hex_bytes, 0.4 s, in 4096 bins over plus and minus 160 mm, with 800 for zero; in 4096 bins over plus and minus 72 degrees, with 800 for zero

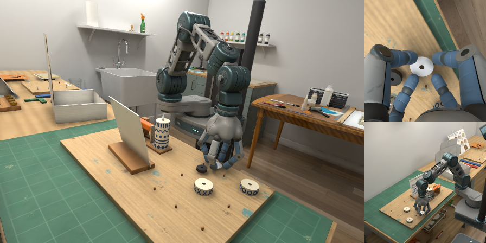R 147 336 580, 0 100 0, 85 0 -52, 40, tips 0 -31 156, 29 0 156, 0 28 156, -29 0 156. Base. Camera 374, 3 34 94, 100 -10 0

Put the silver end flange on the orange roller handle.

83083B806800800800B3E8008117F97F58008048007FF804812800804800800800
